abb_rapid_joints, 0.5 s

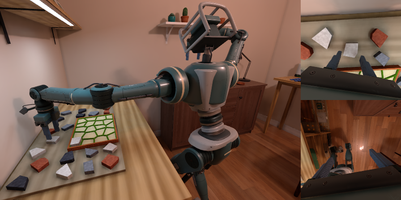R joints -12 137 46 102 -38 100 -138, 340 -241 360, 0 0 -100, 0 -100 0, 110. L joints 85 91 -86 49 -88 89 19, 282 749 61, 1 -2 -100, 86 -50 2, 56. Torso joints 349. Base. Camera -488 663 462, 80 -49 -36, -53 -85 -1
T_ROB_R: MoveAbsJ [-12.2,137.3,45.9,102.5,-38.5,99.5,-137.8], vmax, fine, tool0;
T_ROB_R: g_MoveTo 110.0;
T_ROB_L: MoveAbsJ [85.0,90.6,-86.3,49.4,-88.1,89.2,18.5], vmax, fine, tool0;
T_ROB_L: g_MoveTo 56.5;
Set_torso [348.7];
Set_base [0.0,0.0,0.0];

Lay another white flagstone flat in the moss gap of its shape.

T_ROB_L: MoveAbsJ [83.8,88.4,-87.2,45.7,-87.0,87.2,15.4], vmax, fine, tool0;
Set_base [0.1,0.0,0.0];
